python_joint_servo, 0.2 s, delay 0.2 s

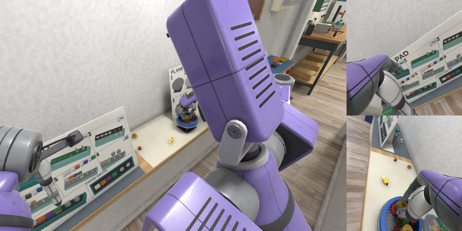R joints 133 85 -110 111 109 -54 -33, 445 -312 978, -1 -1 -100, 61 79 -1, 9, tips 15 30 125, 15 64 126, 7 44 66, -10 41 58. L joints 38 102 22 129 96 -80 43, 391 308 1173, 0 0 -100, -100 0 0, 96, tips 15 12 123, 21 -106 124, 4 -106 125, -13 -107 122. Torso joints 425. Base. Camera 33 302 1544, 50 -62 -61, -76 -65 3
right.servo_j([2.328, 1.477, -1.928, 1.931, 1.905, -0.947, -0.583])
right.gripper.move(0.009)
right.move_thumb(0.015, 0.030, 0.125)
right.move_index(0.015, 0.064, 0.126)
right.move_middle(0.007, 0.044, 0.066)
right.move_ring(-0.010, 0.041, 0.058)
left.servo_j([0.670, 1.779, 0.382, 2.245, 1.679, -1.403, 0.750])
left.gripper.move(0.096)
left.move_thumb(0.015, 0.012, 0.123)
left.move_index(0.021, -0.106, 0.124)
left.move_middle(0.004, -0.106, 0.125)
left.move_ring(-0.013, -0.107, 0.122)
torso.move(0.425)
base.move(0.000, 0.000, 0.000)

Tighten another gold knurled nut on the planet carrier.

right.servo_j([2.294, 1.548, -1.889, 2.222, 1.196, -0.966, 0.602])
right.gripper.move(0.000)
right.move_thumb(0.016, 0.044, 0.121)
right.move_index(0.017, 0.048, 0.121)
right.move_middle(0.007, 0.045, 0.063)
right.move_ring(-0.010, 0.042, 0.056)
left.servo_j([0.670, 1.780, 0.382, 2.246, 1.679, -1.403, 0.751])
